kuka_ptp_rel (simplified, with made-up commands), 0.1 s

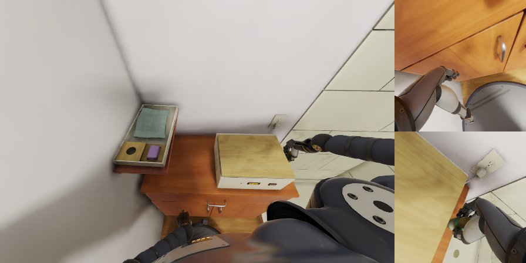R joints 68 100 -112 96 64 -26 42, 311 -610 933, -21 6 -98, 88 -43 -21, 29, tips 15 25 124, 22 69 126, 4 70 126, -13 63 121, -27 65 109. L joints 7 -4 -74 34 -27 -37 95, 241 -5 566, -26 0 -97, -97 0 26, 96, tips 15 12 123, 21 -106 124, 4 -106 125, -13 -107 122, -28 -104 102. Torso joints 854. Base. Head -19 49. Camera 124 -26 1562, 62 -21 -75, -32 -95 0

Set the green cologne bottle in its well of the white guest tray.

R: PTP_REL {A1 0.03, A2 0.00, A3 -0.01, A4 0.02, A5 -0.05, A6 -0.03, A7 0.04}
R: GRIP(14.5)
